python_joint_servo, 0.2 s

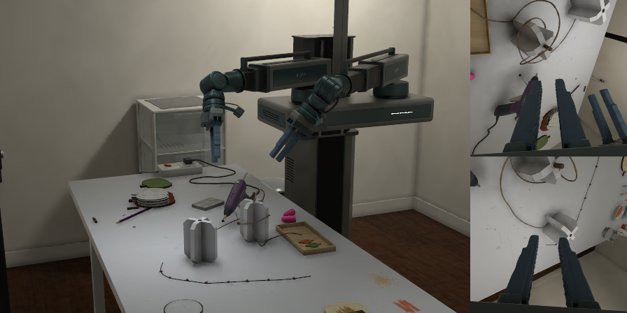R joints 68 24 24 29 -69 22, 348 -628 980, 56 -17 -81, 82 -5 57, 26. L joints -50 128 119 32 -69 -127, 428 -469 985, -16 -59 -79, 21 -81 55, 18. Torso joints 685. Camera 2071 -1219 1446, -91 34 -25, 35 93 -1
right.servo_j([1.194, 0.024, 0.024, 0.511, -1.202, 0.385])
right.gripper.move(0.026)
left.servo_j([-0.876, 0.128, 0.119, 0.561, -1.213, -2.213])
left.gripper.move(0.018)
torso.move(0.685)

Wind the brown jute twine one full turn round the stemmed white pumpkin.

right.servo_j([1.152, 0.026, 0.025, 0.464, -1.218, 0.292])
right.gripper.move(0.017)
left.servo_j([-0.851, 0.124, 0.115, 0.573, -1.201, -2.236])
